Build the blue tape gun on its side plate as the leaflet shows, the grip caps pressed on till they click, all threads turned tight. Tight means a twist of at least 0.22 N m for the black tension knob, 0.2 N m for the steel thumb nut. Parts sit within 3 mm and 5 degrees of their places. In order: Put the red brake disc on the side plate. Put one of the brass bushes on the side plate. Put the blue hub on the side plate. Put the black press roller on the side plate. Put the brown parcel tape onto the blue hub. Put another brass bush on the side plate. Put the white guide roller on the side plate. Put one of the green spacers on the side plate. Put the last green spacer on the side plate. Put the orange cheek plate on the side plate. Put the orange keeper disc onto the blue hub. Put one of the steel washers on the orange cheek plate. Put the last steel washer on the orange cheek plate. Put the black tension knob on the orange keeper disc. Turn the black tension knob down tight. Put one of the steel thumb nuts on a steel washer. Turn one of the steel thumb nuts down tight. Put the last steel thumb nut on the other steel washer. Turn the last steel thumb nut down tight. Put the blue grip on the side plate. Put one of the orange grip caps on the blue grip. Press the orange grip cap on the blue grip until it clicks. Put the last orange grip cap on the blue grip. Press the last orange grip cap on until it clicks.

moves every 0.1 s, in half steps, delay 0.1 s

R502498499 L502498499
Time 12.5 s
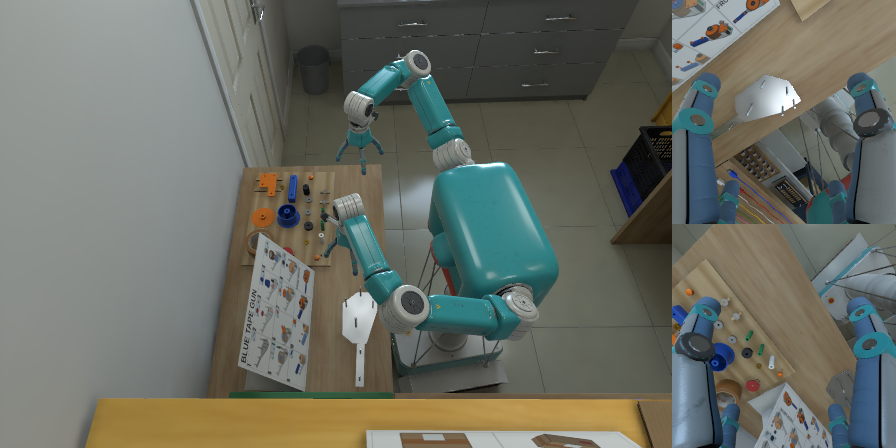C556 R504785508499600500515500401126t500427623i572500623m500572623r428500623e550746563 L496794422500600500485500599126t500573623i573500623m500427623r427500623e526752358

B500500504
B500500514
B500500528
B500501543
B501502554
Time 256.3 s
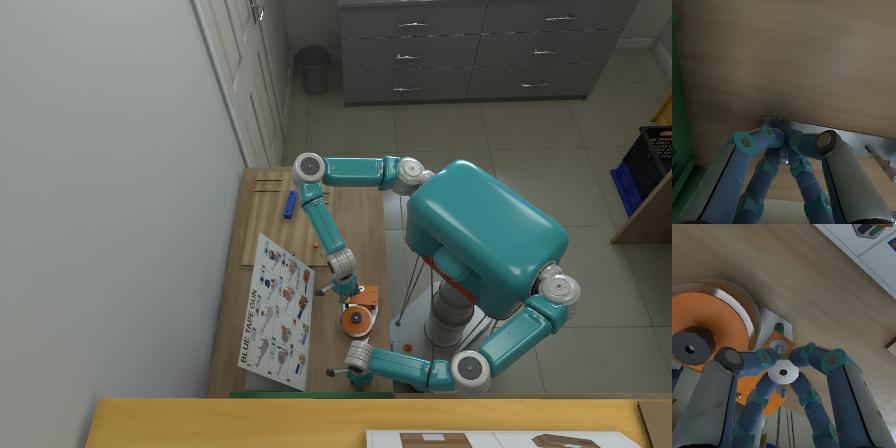C556 R489843410500600500519499598019t500484623i515500623m500516623r483500623e465764474 L500863349500600500421500562001t500508623i508500623m500494623r494500623e569794332

R504506498 Li485495491m497512493r512497493
R501498502500498500500 Li485495491m497512493r512497493
R501498502500500500500 Li485495491m497512493r512497493
Li485495491m497512493r512497493
R501500502 Li485495491m497512493r512497493
R502504504 Li485495491m497512493r512497493
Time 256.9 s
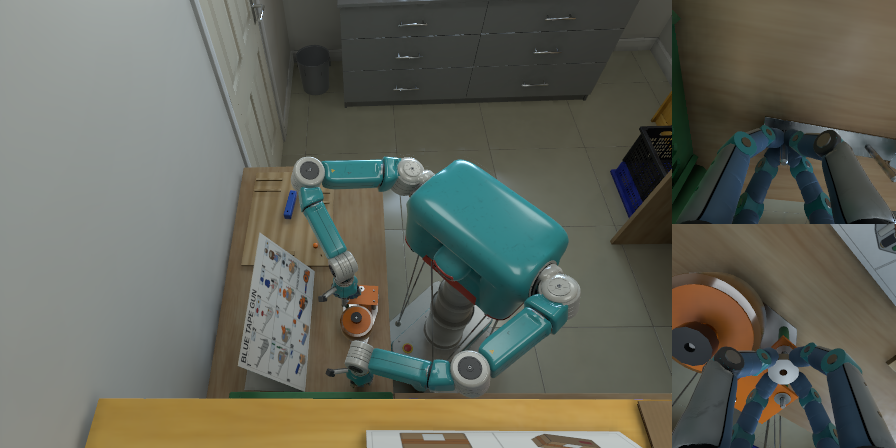C556 R490845409500600500511500599019t500484623i515500623m500516623r483500623e465766472 L500863349500600500421500562001t500508623i508500623m500494623r494500623e569794331

R502506504 Li485495491m497512493r512497493
R501506502 Li485495491m497512493r512497493
R501506502 Li485495491m497512493r512497493
R501506502 Li485495491m497512493r512497493
R501506502 Li485495491m497512493r512497493
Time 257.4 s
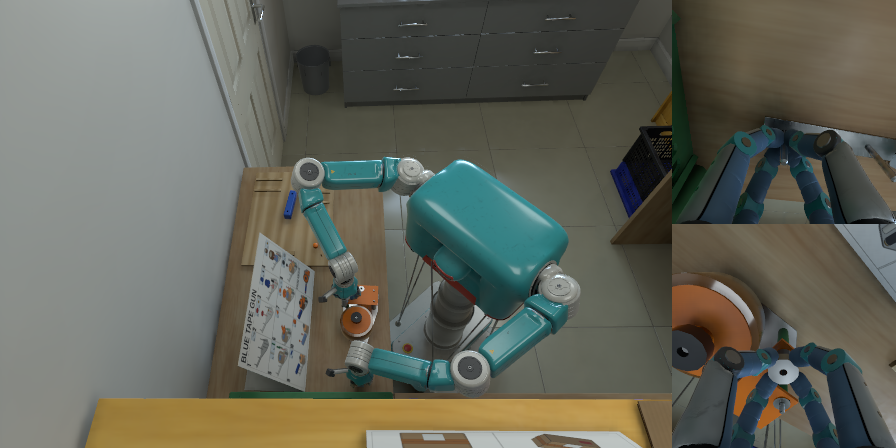C556 R490847409500600500511500599019t500484623i515500623m500516623r483500623e465767472 L500863349500600500421500562001t500508623i508500623m500494623r494500623e569794332

R503506501 Li485495491m497512493r512497493
R503504501 Li485495491m497512493r512497493
Li485495491m497512493r512497493
R501496502 Li485495491m497512493r512497493
Ri483500491m499481489r519500489 Li485495491m497512493r512497493
Li485495491m497512493r512497493
Li485495491m497512493r512497493
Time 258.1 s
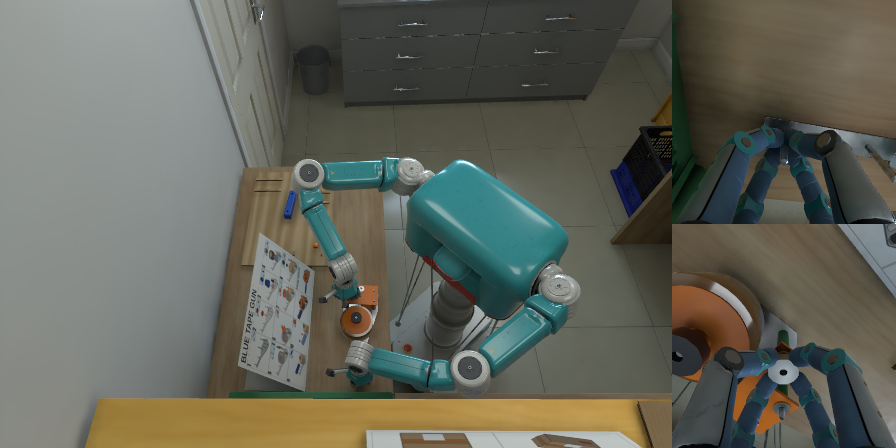C556 R490849409500600500511500599019t500484623i515500623m500516623r483500622e464768472 L500863349500600500421500562001t500508623i508500623m500494623r494500623e569794332

Li485495491m497512493r512497493
Li485495491m497512493r512497493
R501498502500524500500t500512494m499482490r518500490 Li485495491m497512493r512497493
R501498502501570502500i484500492m499482490r517500491 Li485495491m497512493r512497493
R501498502501602502500t500511494m499483491 Li485495491m497512493r512497493
R503498501501612502500i485500492m499483491e501494497 Li485495491m497512493r512497493
R503498501500612500500m499483491r516500491 Li485495491m497512493r512497493
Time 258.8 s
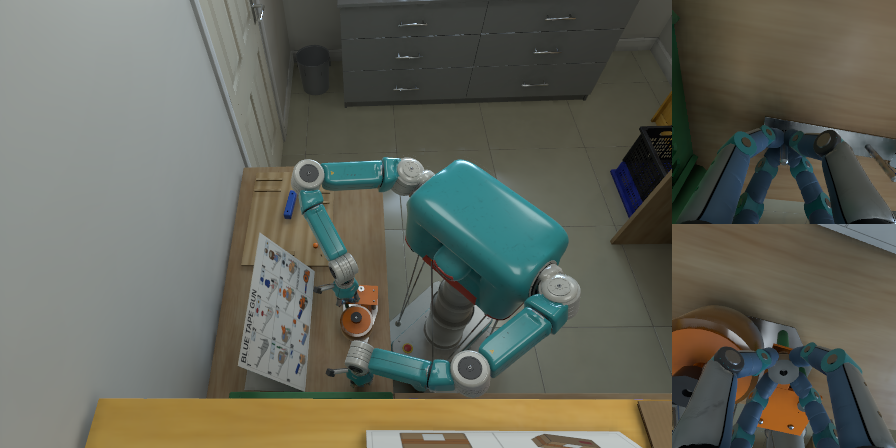C556 R490849409500600500561500579019t500484623i516500623m500516623r483500622e464768471 L500863349500600500421500562001t500508623i508500623m500494623r494500623e569794332

R503498501500612500500m499483491 Li485495491m497512493r512497493
R503498501501614502500t500511495i485500493m499484492r516500492e501496497 Li485495491m497512493r512497493
R503498501501614502500m499484492 Li485495491m497512493r512497493
R503498501501614502500m499484491 Li485495491m497512493r512497493
R503498501500612500500e503492496 Li485495491m497512493r512497493
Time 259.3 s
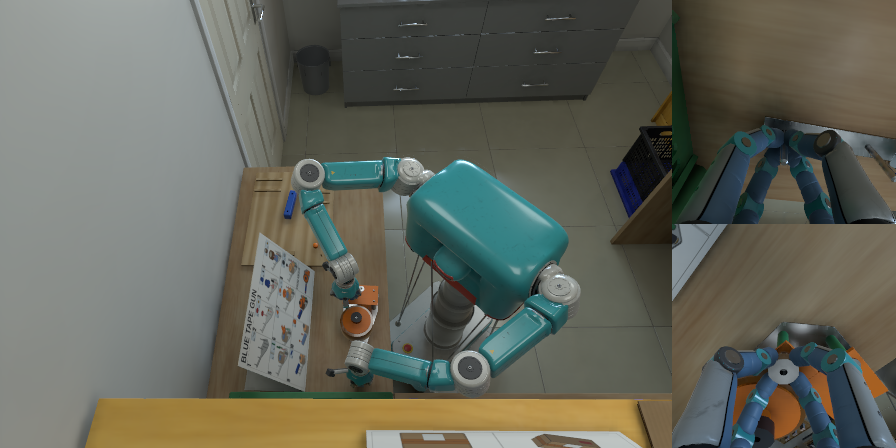C556 R490849409500600500599500487019t500484623i516500623m500516623r483500622e465767471 L500863349500600500421500562001t500508623i508500623m500494623r494500623e569794332

R503498501500612500500 Li485495491m497512493r512497493
R503498501501614502500m499484492 Li485495491m497512493r512497493
R503498501501612502500 Li485495491m497512493r512497493
R501498502500612500500e503494496 Li485495491m497512493r512497493
R501498502500614500500 Li485495491m497512493r512497493
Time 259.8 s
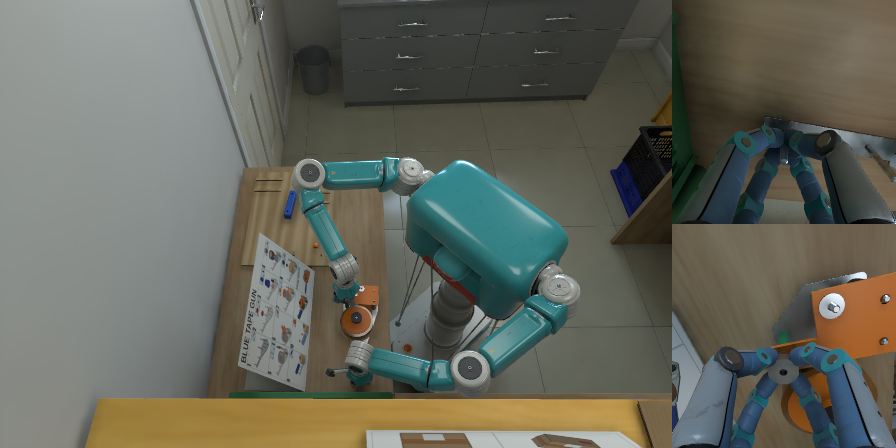C556 R490849409500600500538500408019t500484623i516500623m500516623r483500622e465766470 L500863349500600500421500562001t500508623i508500623m500494623r494500623e569794331

R500498500501614502500 Li485495491m497512493r512497493
R500498500501614502500 Li485495491m497512493r512497493
R500498500501614502500e501496497 Li485495491m497512493r512497493
R500498500501614502500 Li485495491m497512493r512497493
R500498500501614502500 Li485495491m497512493r512497493
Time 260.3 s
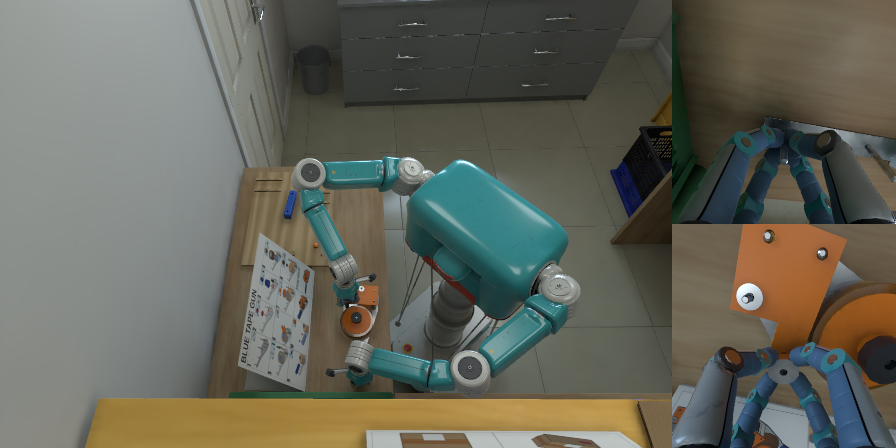C556 R490849409500600501438501421019t500484623i516500623m500516623r483500622e465764470 L500863349500600500421500562001t500508623i508500623m500494623r494500623e569794331

R500498500499612503500e502492499 Li485495491m497512493r512497493
R500498500499612503500 Li485495491m497512493r512497493
R500498500501612502500 Li485495491m497512493r512497493
R498498501500614500500e502492499 Li485495491m497512493r512497493
R499498503500614500500 Li485495491m497512493r512497493
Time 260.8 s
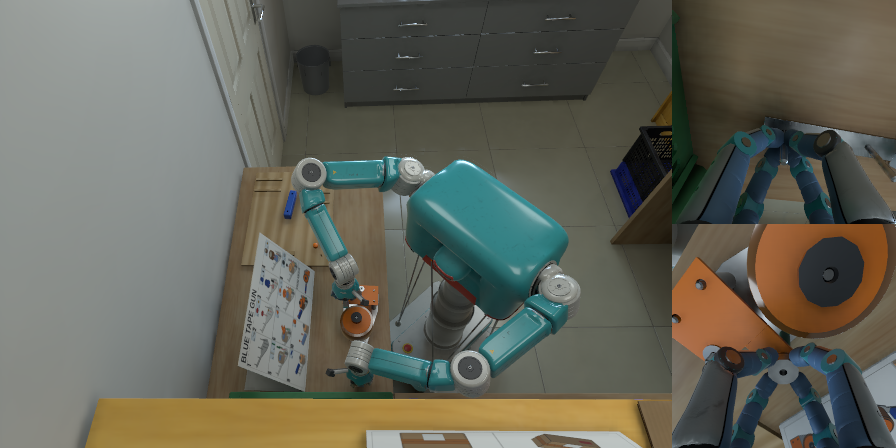C556 R490849409500600501401500514019t500484623i515500623m500516623r483500622e466763469 L500863349500600500421500562001t500508623i508500623m500494623r494500623e569794331

R501498502501614502500 Li485495491m497512493r512497493
R501498502501588502500 Li485495491m497512493r512497493
R501498502501544502500 Li485495491m497512493r512497493
Li485495491m497512493r512497493
Li485495491m497512493r512497493
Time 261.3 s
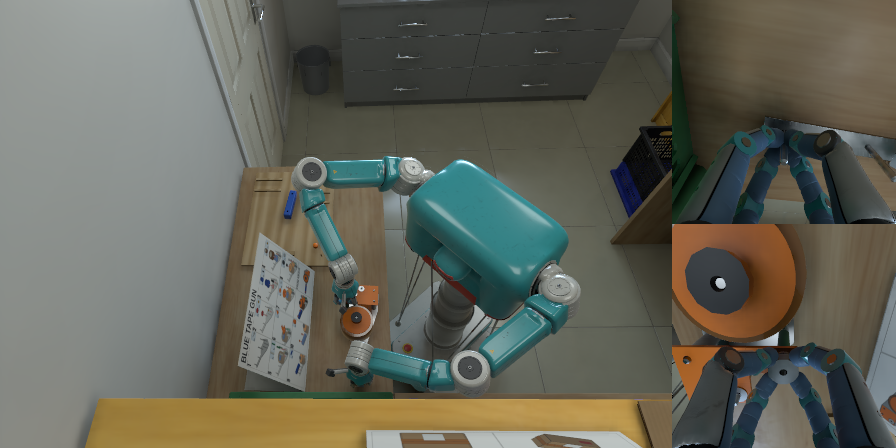C556 R490849409500600500435500576019t500484623i515500623m500516623r483500622e466762469 L500863349500600500421500562001t500508623i508500623m500494623r494500623e569794332

Rm499484492r516499492 Li485495491m497512493r512497493
R501498502500496500500t500506497i492500496m499492496r508500496 Li485495491m497512493r512497493
R501498502500492500500t500501500i499500500m500499500r501500500 Li485495491m497512493r512497493
R501498502500464500500t500498500i501500500m500501500r499500500 Li485495491m497512493r512497493
R501498502500420500500t500497500i503500500m500502500r498500500e500500500 Li485495491m497512493r512497493
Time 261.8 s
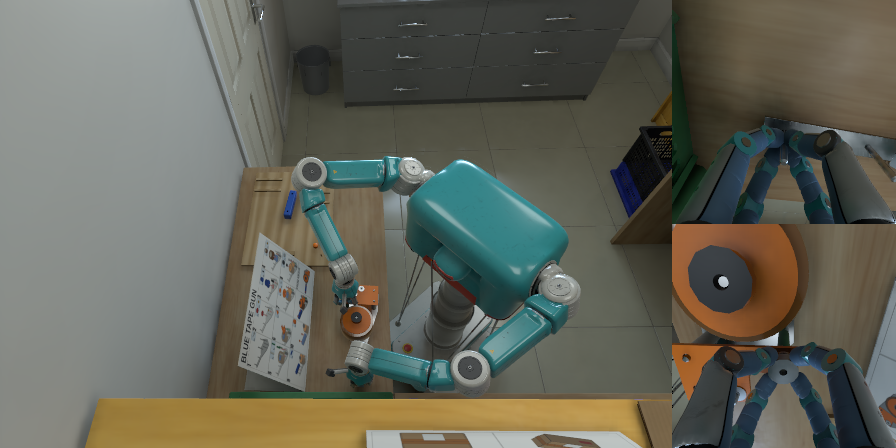C556 R490849409500600500431500572021t500483623i516500623m500518623r482500623e466762469 L500863349500600500421500562001t500508623i508500623m500494623r494500623e569794332

R501498502499392498500t500496500i504500500m500503500r497500500 Li485495491m497512493r512497493
R501498502499382498500m500504500r497500500 Li485495491m497512493r512497493
R501498502499380498500t500498500i503500500r497500500e498506501 Li485495491m497512493r512497493
R503496501499378498500i503500500r499500500 Li485495491m497512493r512497493
R502496499499380498500t500499500r499500500 Li485495491m497512493r512497493
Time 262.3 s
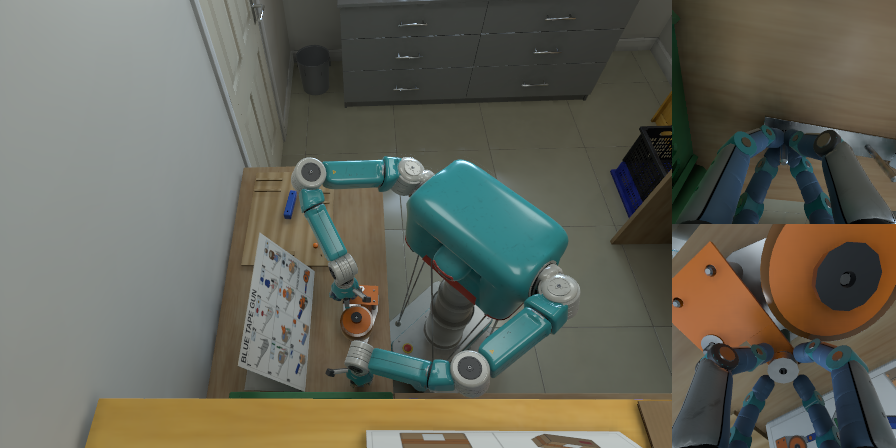C556 R490849409500600500402500479030t500479623i521500623m500522623r478500623e466763469 L500863349500600500421500562001t500508623i508500623m500494623r494500623e569794331

R501498502499382498500e500502500 Li485495491m497512493r512497493
R501498502499380498500t500499500 Li485495491m497512493r512497493
R503496501500380500500 Li485495491m497512493r512497493
R503498501500380500500 Li485495491m497512493r512497493
R502498499499380498500e498504501 Li485495491m497512493r512497493
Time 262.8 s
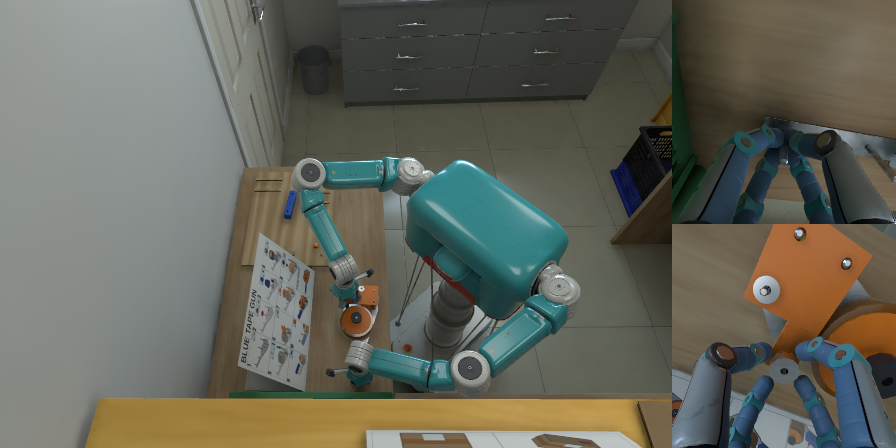C556 R490849409500600501475501403031t500477623i523500623m500522623r477500623e465765470 L500863349500600500421500562001t500508623i508500623m500494623r494500623e569794331

R500498500499378498500 Li485495491m497512493r512497493
R501496502499380498500 Li485495491m497512493r512497493
R501498502499380498500e497506504 Li485495491m497512493r512497493
R503498501499380498500 Li485495491m497512493r512497493
R503496501498380501500e500500500 Li485495491m497512493r512497493
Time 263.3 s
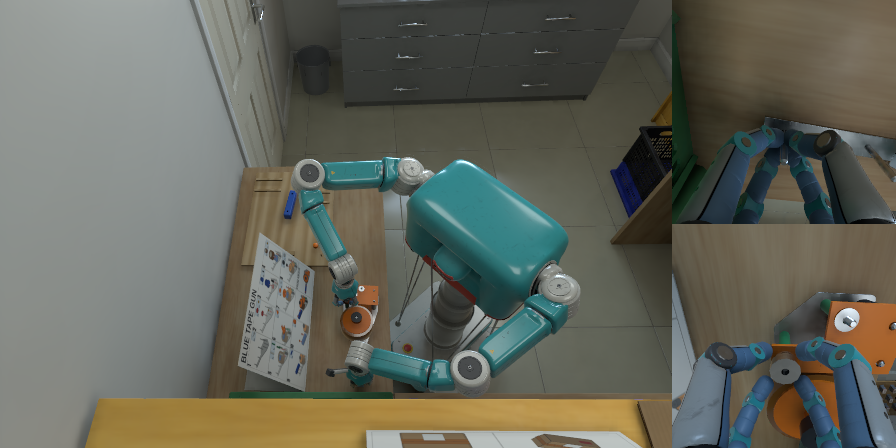C556 R490849409500600500577500436031t500477623i523500623m500522623r477500623e465766471 L500863349500600500421500562001t500508623i508500623m500494623r494500623e569794332

R501496502497380499500 Li485495491m497512493r512497493
R501498502499380498500 Li485495491m497512493r512497493
R501498502500382500500e501500497 Li485495491m497512493r512497493
R503498501500380500500 Li485495491m497512493r512497493
R503496501499378498500 Li485495491m497512493r512497493
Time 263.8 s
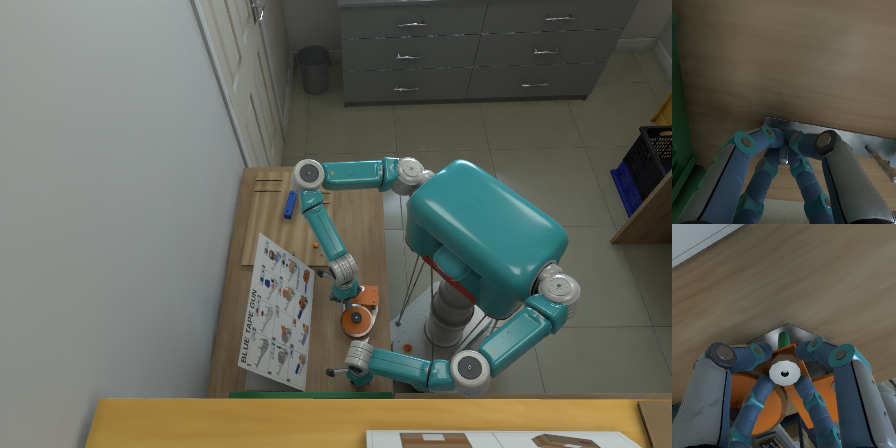C556 R490849409500600500591500540031t500477623i523500623m500522623r477500623e465767471 L500863349500600500421500562001t500508623i508500623m500494623r494500623e569794332

R501498502499380498500 Li485495491m497512493r512497493
R501498502499380498500e500500500 Li485495491m497512493r512497493
R503496501500380500500 Li485495491m497512493r512497493
R502496499498380501500 Li485495491m497512493r512497493
R501498502499408498500 Li485495491m497512493r512497493
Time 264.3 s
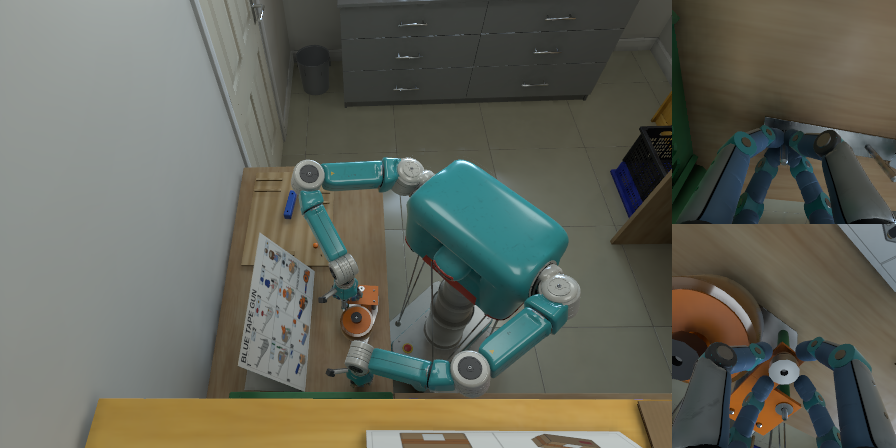C556 R490849409500600500503500600031t500477623i523500623m500522623r477500623e465768471 L500863349500600500421500562001t500508623i508500623m500494623r494500623e569794331

R501498502499454498500 Li485495491m497512493r512497493
Li485495491m497512493r512497493
Li485495491m497512493r512497493
Li485495491m497512493r512497493
R501498502501502502500t500505500i494500500m500495500r505500500 Li485495491m497512493r512497493
R501496502501504502500 Li485495491m497512493r512497493
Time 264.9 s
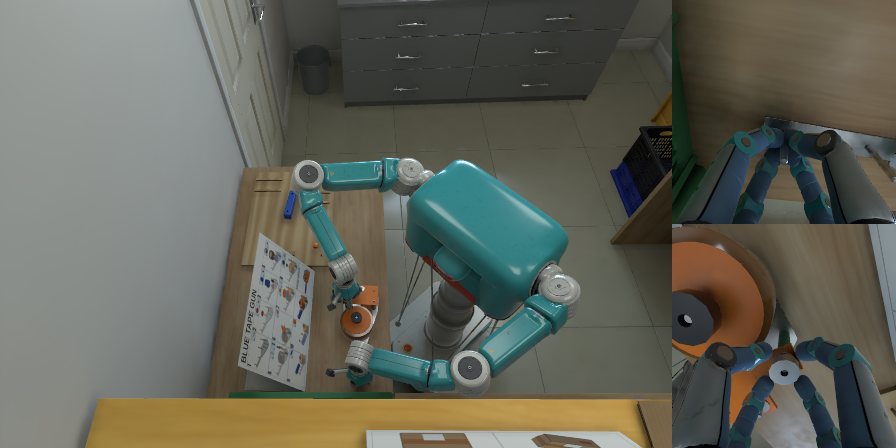C556 R490849409501600500472500596031t500477623i523500623m500522623r477500623e464769472 L500863349500600500421500562001t500508623i508500623m500494623r494500623e569794331

R501496502500512500500t500505500m500495500r505500500 Li485495491m497512493r512497493
R501498502500526500500t500505500i494500500m500494500r505500500 Li485495491m497512493r512497493
R503498501500552500500t500502500i494500500m500499500r501500500e501496497 Li485495491m497512493r512497493
R503498501500586500500t500503499i495500498m500495498r505500498 Li485495491m497512493r512497493
R501498502501608502500t500507496i489500494m500489494r511500495 Li485495491m497512493r512497493
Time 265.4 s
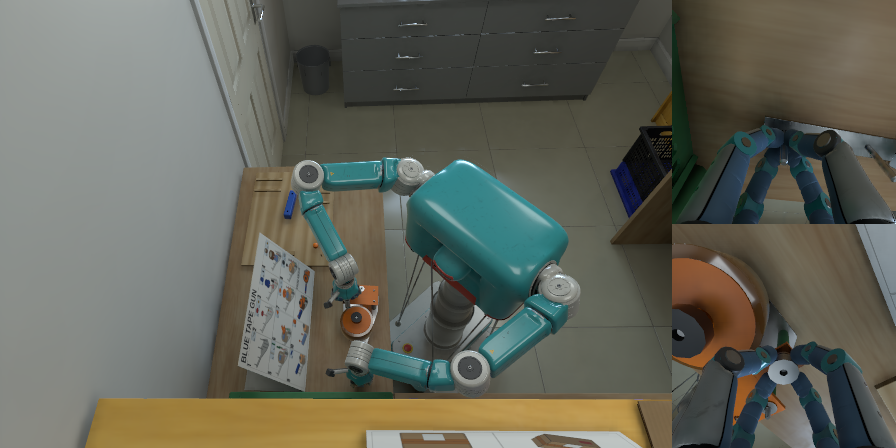C556 R490849409500600500494500600022t500483624i517500624m500518624r482500624e464769471 L500863349500600500421500562001t500508623i508500623m500494623r494500623e569793332

R501498502501616502500t500508496i488500493m500486493r513500494e503492496 Li485495491m497512493r512497493
R503496501501618502500 Li485495491m497512493r512497493
R503496501501618502500 Li485495491m497512493r512497493
R500496500501620502500 Li485495491m497512493r512497493
R500496500501618502500e501496497 Li485495491m497512493r512497493
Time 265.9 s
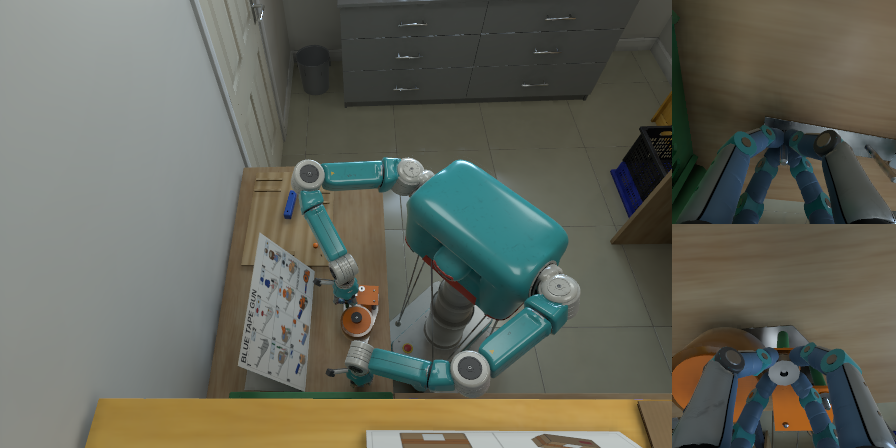C556 R490849409500600501584499554019t500484623i516500623m500517623r483500623e465768471 L500863349500600500421500562001t500508623i508500623m500494623r494500623e569794331

R502496499499616503500 Li485495491m497512493r512497493
R502496499499618503500t500507496i488500493r512500494e503490496 Li485495491m497512493r512497493
R503496501500618500500t500508496i487500493m500486493r513500494 Li485495491m497512493r512497493
R501496502500618500500t500509495i485500492m500484492r514500493 Li485495491m497512493r512497493
R500496500501620502500 Li485495491m497512493r512497493
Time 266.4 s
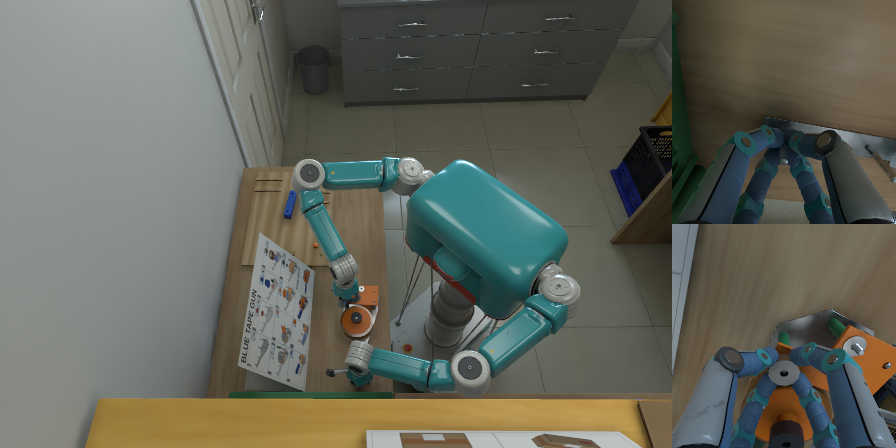C556 R490849409500600500587500451019t500484623i516500623m500517623r483500623e465766470 L500863349500600500421500562001t500508623i508500623m500494623r494500623e569794331

R500496500501620502500r515500492e503490494 Li485495491m497512493r512497493
R503496501501618502500i484500492 Li484495491m497512493r512497493
R503496501501618502500 Li485495491m497512493r512497493
R501496502500618500500 Li485495491m497512493r512497493
R501496502500618500500e502494499 Li484495491m497512493r512497493
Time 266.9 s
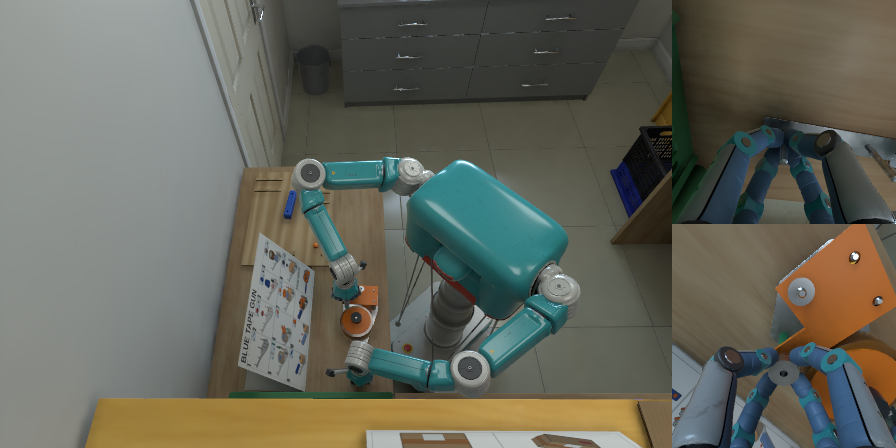C556 R490849409500600500495500400019t500484623i516500623m500517623r483500623e465765470 L500863349500600500421500562001t500508623i508500623m500494623r494500623e569794331

R501496502501618502500 Li484495491m497512493r512497493
R501496502501618502500 Li484495491m497512493r512497493
R501496502501618502500 Li484495491m497512493r512497493
R501496502501618502500e503492496 Li484495491m497512493r512497493
R501496502501618502500 Li484495491m497512493r512497493
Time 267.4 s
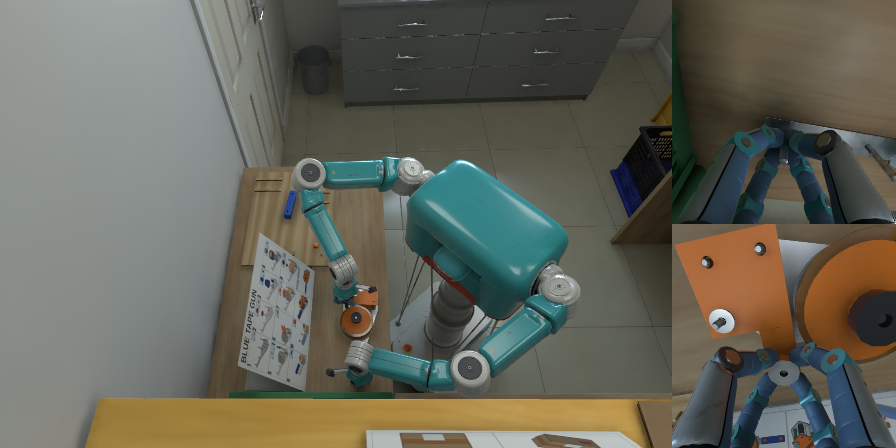C556 R490849409500600500409500459019t500484623i516500623m500517623r483500623e466764470 L500863349500600500421500562001t500508623i508500623m500494623r494500623e569794331

R501496502501618502500 Li484495490m497512493r512497493
R501496502500618500500t500510495i484501491m500483491r516501492e502494499 Li484495490m497512493r512497493
R503496501498618501500 Li484495490m497512493r512497493
R503496501501592502500 Li485495491m497512493r512497493
R503496501501544502500 Li485495491m497512493r512497493
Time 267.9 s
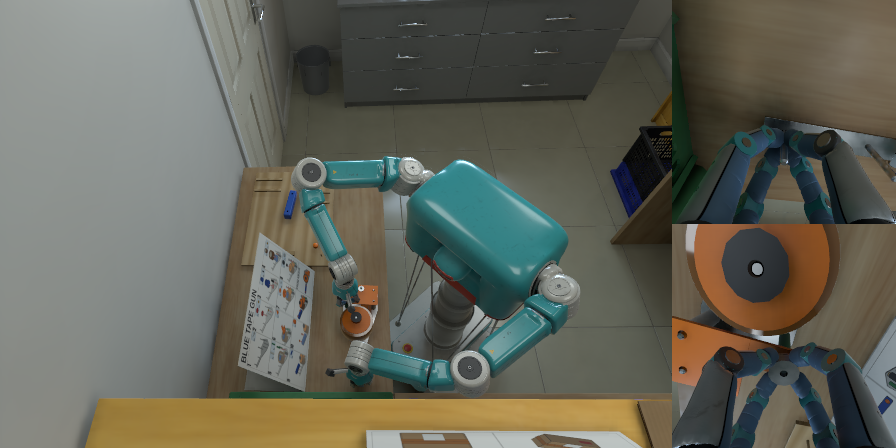C556 R490850409500600500422500562019t500484622i516500623m500517623r483500623e466763469 L500863349500600500421500562001t500508623i508500623m500494623r494500623e569794332

R503494501500512500500 Li485495491m497512493r512497493
Li485495491m497512493r512497493
R501496502 Li485495491m497512493r512497493
Li485495491m497512493r512497493
Li485495491m497512493r512497493
R501494502 Li485495491m497512493r512497493
Li485495491m497512493r512497493
Li485495491m497512493r512497493
Li485495491m497512493r512497493
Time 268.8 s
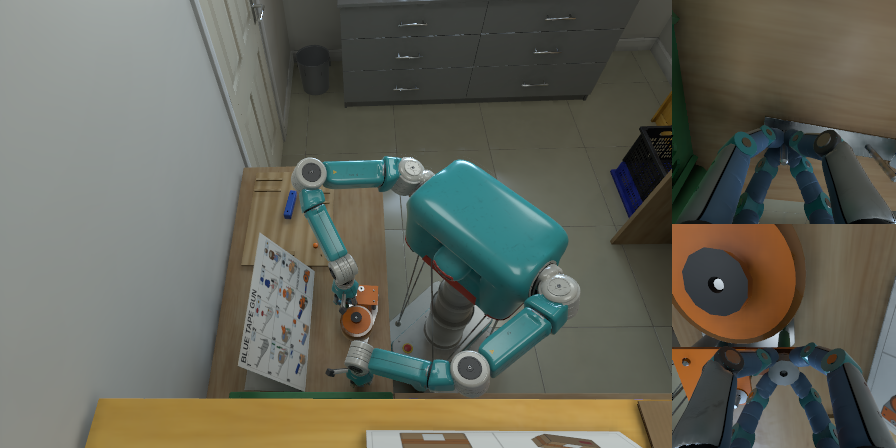C556 R490849409500600500435500576019t500484623i516500623m500516623r483500623e466763469 L500863349500600500421500562001t500508623i508500623m500494623r494500623e569794332

Li485495491m497512493r512497493
Rt500507497i488501494m500487494r512501494 Li485495491m497512493r512497493
R502494504500494500500t500502499i496500498m500496498r504500498 Li485495491m497512493r512497493
R502494504500482500500t500499500i501500500m500501500r499500500 Li485495491m497512493r512497493
R501494502500442500500t500498500i502500500m500502500r498500500e500498500 Li485495491m497512493r512497493
R501496502500402500500t500497500i503500500m500503500r497500500 Li485495491m497512493r512497493
R503496501499386498500t500497500i503500500m500504500r496500500 Li485495491m497512493r512497493
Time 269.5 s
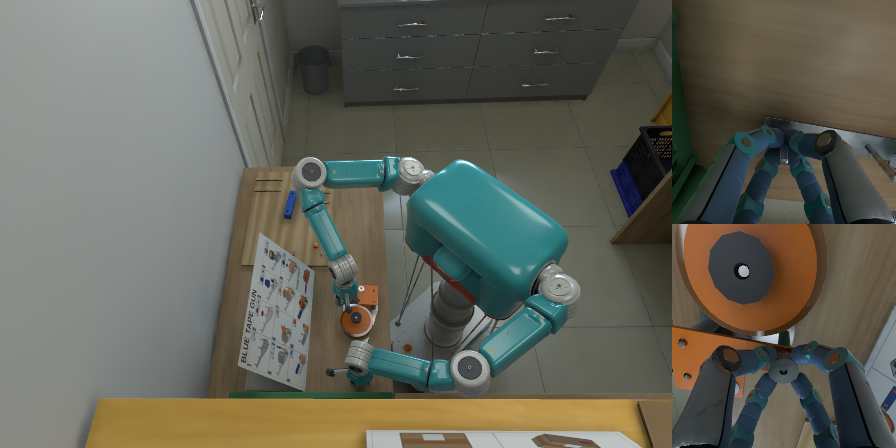C556 R490849409500600500415500553024t500481623i518500623m500518623r481500623e466762469 L500863349500600500421500562001t500508623i508500623m500494623r494500623e569793332

R503498501499382498500e499502503 Li485495491m497512493r512497493
R501498502499378498500i503500500 Li485495491m497512493r512497493
R503498501499380498500t500499500 Li485495491m497512493r512497493
R503496501499380498500t500499500m500501500 Li485495491m497512493r512497493
R501498502500380500500t500499500e498502501 Li484495490m497512493r512497493
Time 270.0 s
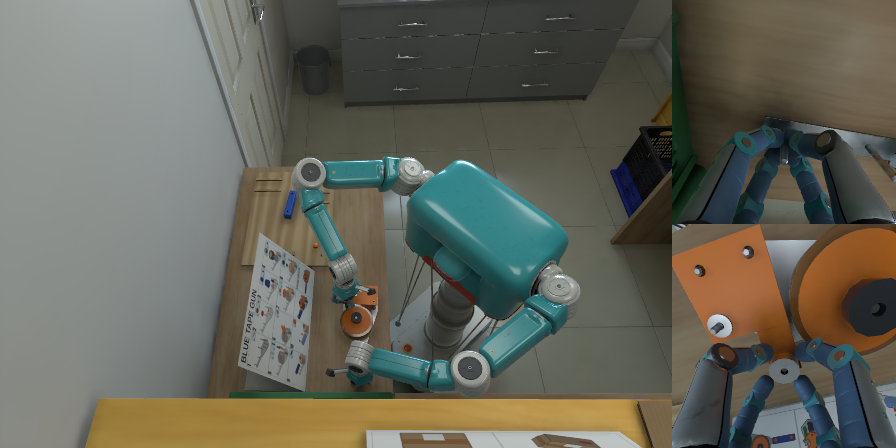C556 R490849409501600500414501448030t500479623i522500623m500522623r478500623e466764470 L500863349500600500421500562001t500508623i508500623m500494623r494500623e569794331

R500498500500380500500t500499500 Li484495490m497512493r512497493
R502496499499380498500 Li484495490m497512493r512497493
R501498502499380498500e499502503 Li485495491m497512493r512497493
R501498502499380498500 Li485495491m497512493r512497493
R503496501499380498500 Li484495491m497512493r512497493
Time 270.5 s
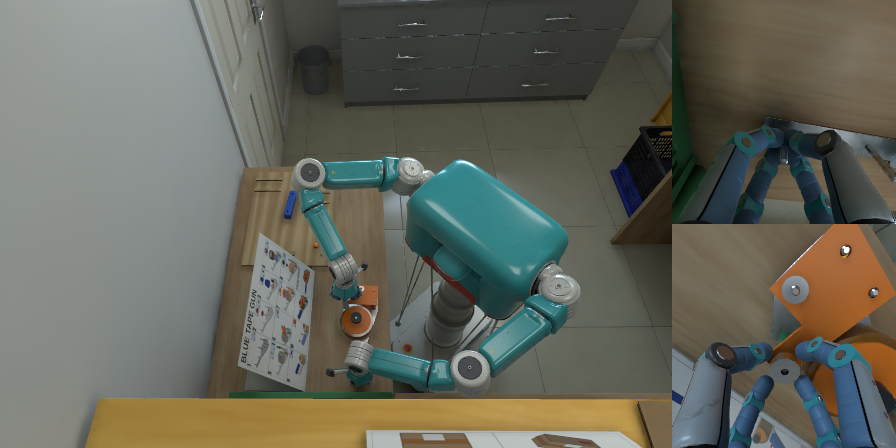C556 R490849409500600500509500400031t500478623i522500623m500522623r478500623e465765470 L500863349500600500421500562001t500508623i508500623m500494623r494500623e569794331

R501496502499380498500 Li484495490m497512493r512497493
R501498502500380500500e498504501 Li484495490m497512493r512497493
R503498501498380501500 Li484495490m497512493r512497493
R503498501499380498500e500498500 Li484495490m497512493r512497493
R501498502499380498500 Li485495491m497512493r512497493
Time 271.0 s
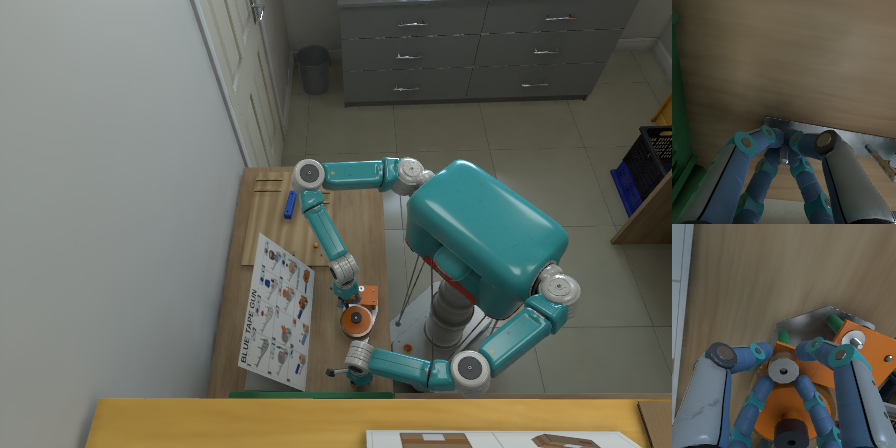C556 R490849409500600500593500464031t500478623i522500623m500522623r478500623e465767471 L500863349500600500421500562001t500508623i508500623m500494623r494500623e569794331

R502496499499380498500 Li484495490m497512493r512497493
R503496501500382500500 Li484495490m497512493r512497493
R501498502500380500500e500498500 Li484495490m497512493r512497493
R501498502499378498500 Li484495491m497512493r512497493
R503496501499378498500 Li484495491m497512493r512497493
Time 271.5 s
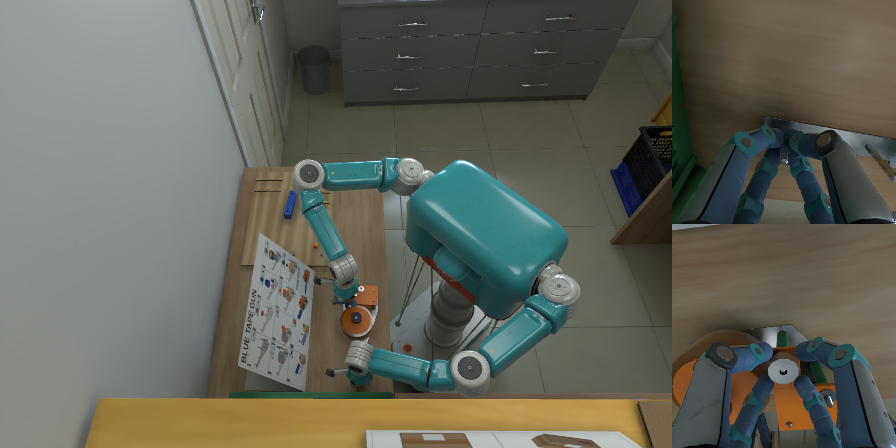C556 R490849409500600501573500568031t500478623i522500623m500522623r478500623e465768471 L500863349500600500421500562001t500508623i508500623m500494623r494500623e569794331

R503496501499380498500 Li484495491m497512493r512497493
R501498502499382498500e500500500 Li484495490m497512493r512497493
R500498500499388498500 Li484495490m497512493r512497493
R501496502498428501500 Li484495490m497512493r512497493
R501498502498474501500 Li484495490m497512493r512497493
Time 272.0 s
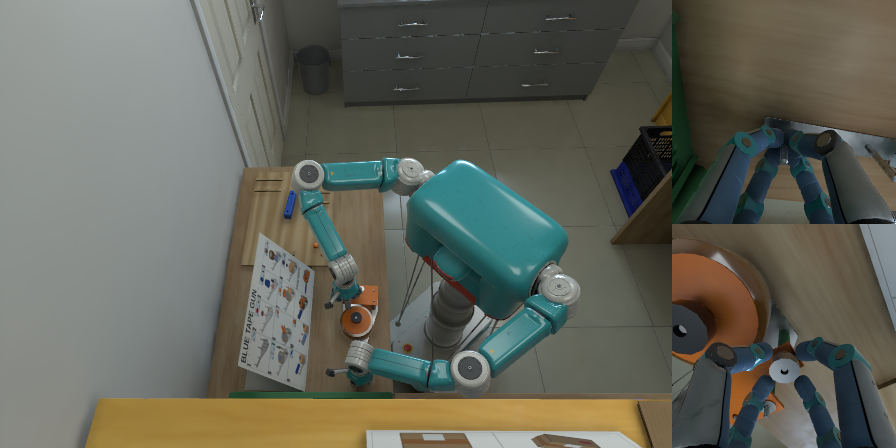C556 R490849409500600501477500597031t500478623i522500623m500522623r478500623e464768471 L500863349500600500421500562001t500508623i508500623m500494623r494500623e569794331

R501498502500496500500 Li484495490m497512493r512497493
Li484495490m497512493r512497493
Rt500504500i495500500m500495500r504500500 Li484495490m497512493r512497493
R503496501500504500500t500505500r505500500 Li484495490m497512493r512497493
R503496501500508500500t500505500i494500500m500494500r505500500 Li484495490m497512493r512497493
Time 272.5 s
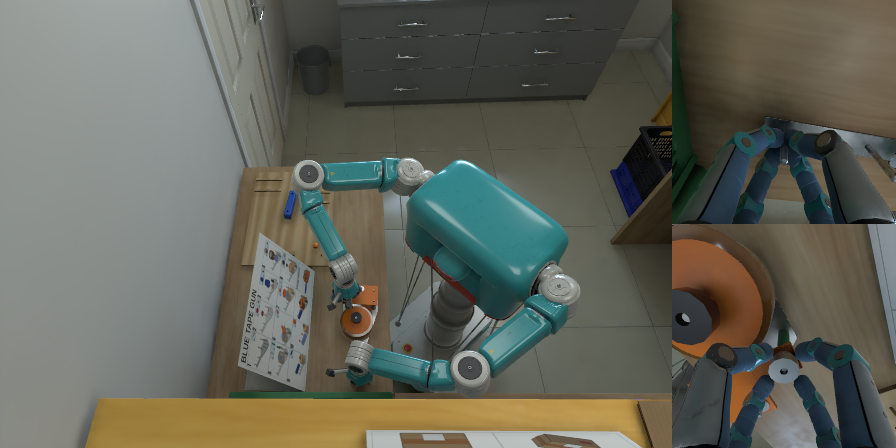C556 R490849409500600500473500596028t500479623i521500623m500521623r479500623e464769471 L500863349500600500421500562001t500508623i508500623m500494623r494500623e569794331

R500496500500518500500t500505500i494500500m500494500r505500500 Li484495490m497512493r512497493
R501498502500534500500t500500499i499500500m500499500r506500500 Li484495490m497512493r512497493
R501498502501568502500t500503499i495500498m500495498r504500498 Li484495490m497512493r512497493
R501498502501600502500t500507497i489500495m500489495r510500495e501496497 Li484495490m497512493r512497493
R500498500499614503500t500511495i484500492m500485492r514500492 Li484495490m497512493r512497493
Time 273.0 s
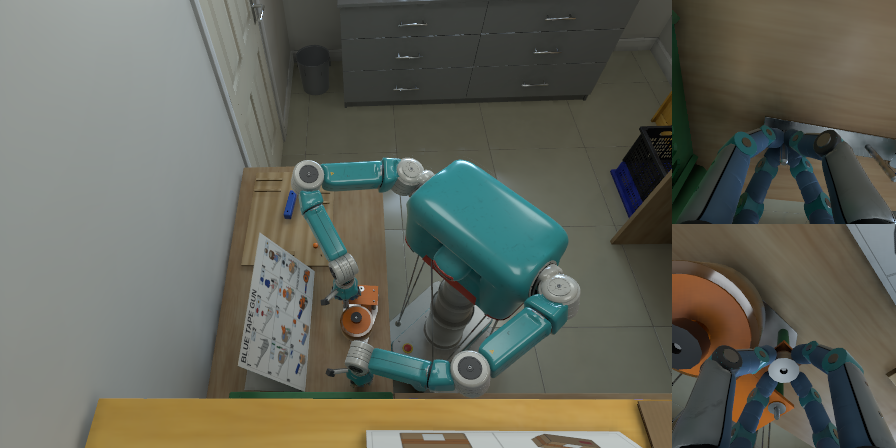C556 R490849409500600501512499599021t500482623i518500624m500517624r483500624e464769471 L500863349500600500421500562001t500508623i508500623m500494623r494500623e569794331

R503498501499618503500t500509496i487500494m500488494r511500494e503492496 Li484495490m497512493r512497493
R503496501501618502500t500508496i488500494 Li484495490m497512493r512497493
R501496502500620500500m500489495 Li484495490m497512493r512497493
R501496502500618500500 Li484495490m497512493r512497493
R501496502501618502500e501494497 Li484495490m497512493r512497493
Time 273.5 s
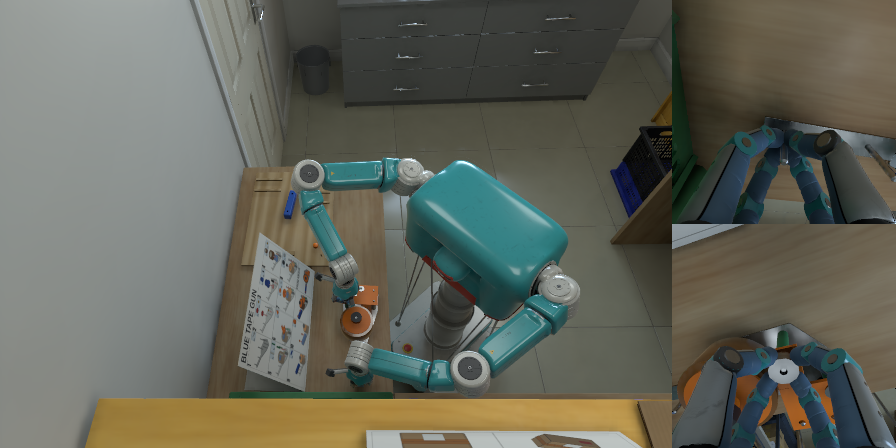C556 R490849409500600500594500535019t500483623i516500623m500516623r484500623e465768471 L500863349500600500421500562001t500508623i508500623m500494623r494500623e569794331

R503496501501618502500 Li484495490m497512493r512497493
R503496501501618502500 Li484495490m497512493r512497493
R501496502500618500500e502494499 Li485495491m497512493r512497493
R501496502501620502500 Li484495490m497512493r512497493
R501496502501618502500 Li484495490m497512493r512497493
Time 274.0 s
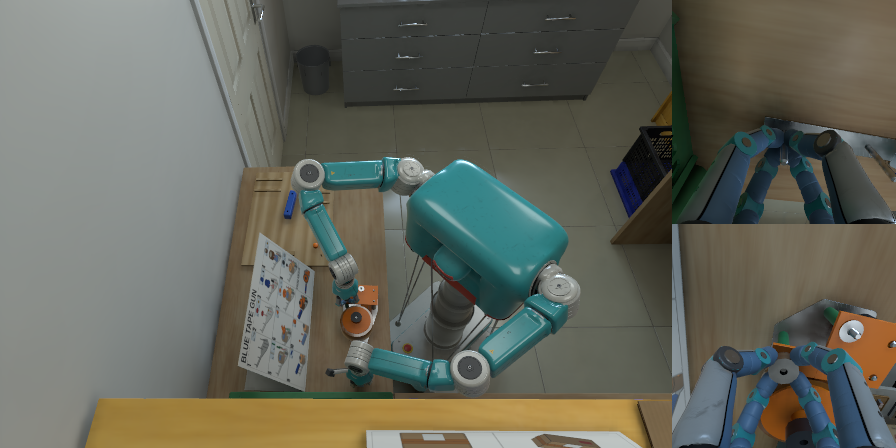C556 R490849409500600500574500433019t500483623i516500623m500516623r484500623e465767471 L500863349500600500421500562001t500508623i508500623m500494623r494500623e569794332

R501496502501618502500e503492496 Li485496491m497512493r512497493
R501496502501618502500 Li485496491m497512493r512497493
R503496501501618502500t500509496i487499494m500488494r513499494 Li485496491m497512493r512497493
R501496502500620500500m500487494r513499494 Li484496491m497512493r512497493
R501496502500618500500i486499493e502494499 Li484496490m497512493r512497493
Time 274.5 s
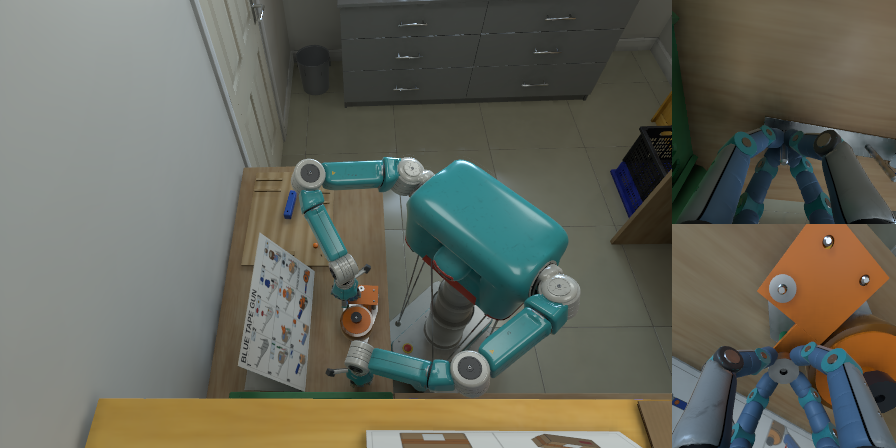C556 R490849409500600501474501403019t500483623i516500623m500516623r484500623e465765470 L500863349500600500421500562001t500508623i508500623m500494623r494500623e569794332

R501496502501616502500i486499493r513499494 Li484496490m497512493r512497493
R503496501501618502500 Li484496490m497512493r512497493
R503496501501620502500t500510495i486499492m500486493r514499493e503492496 Li485496490m497512493r512497493
R501496502501618502500i485499492r514499493 Li485496491m497512493r512497493
R501496502501618502500i485499492r514499493 Li485496491m497512493r512497493
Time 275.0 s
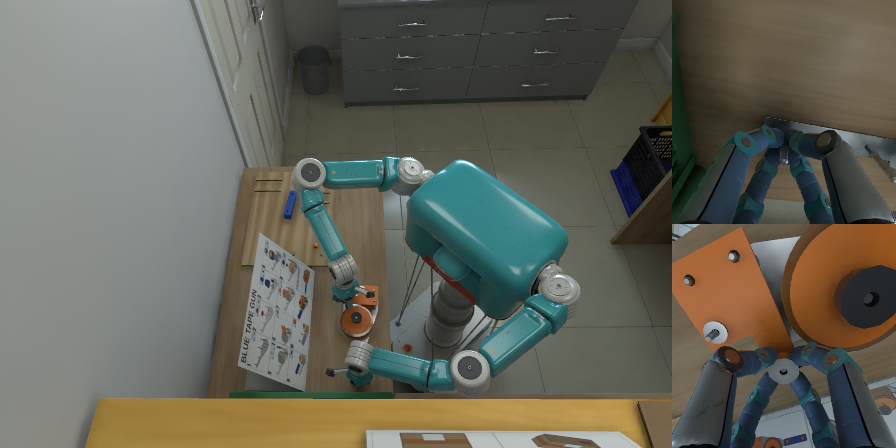C556 R490849409500600500402500479019t500483623i516500623m500516623r484500623e466764470 L500863349500600500421500562001t500508623i508500623m500494623r494500623e569794332

R501496502501618502500i485499493r515499493 Li484496491m497512493r512497493
R501496502501618502500e503490496 Li484496491m497512493r512497493
R503496501501610502500t500511494i484499492m500485492r515499492 Li484496491m497512493r512497493
R503496501499570503500i484499492r515499492 Li484496490m497512493r512497493
R501496502498526501500i484499492r515499492 Li484496490m497512493r512497493
